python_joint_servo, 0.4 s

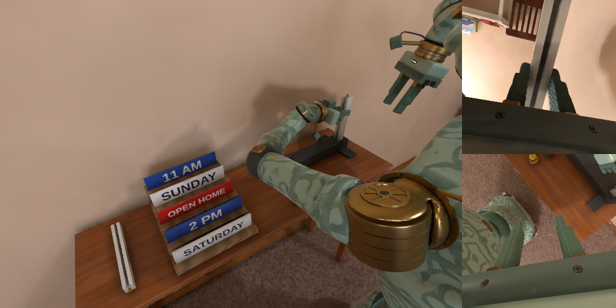R joints 119 39 -60 130 -105 117 -6, 372 -96 315, 13 29 -95, 90 -43 -1, 43. L joints 88 11 -81 75 -61 32 114, 593 -171 173, 8 -97 -25, 100 8 0, 25. Torso joints 184. Base. Camera 1 511 638, 74 -27 -61, -40 -91 -8
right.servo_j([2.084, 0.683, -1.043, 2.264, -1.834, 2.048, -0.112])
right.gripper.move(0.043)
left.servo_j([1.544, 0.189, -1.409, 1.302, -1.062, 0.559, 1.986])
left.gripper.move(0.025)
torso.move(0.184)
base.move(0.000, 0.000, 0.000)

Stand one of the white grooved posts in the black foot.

left.servo_j([1.546, 0.189, -1.414, 1.300, -1.062, 0.563, 1.991])
left.gripper.move(0.052)
base.move(0.000, 0.000, 0.001)
